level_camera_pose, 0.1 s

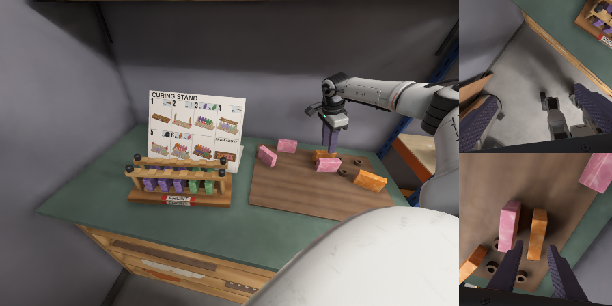R 408 439 568, 27 96 1, -3 0 100, 41. L -415 129 121, 0 100 0, 81 0 59, 128. Base. Head -36 40. Camera 534, 0 64 77, 100 0 0
R602610392527596501497500600041 L396532280500600500581500559128 B500500500 E500500

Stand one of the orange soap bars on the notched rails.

R602613392527596501497500600041
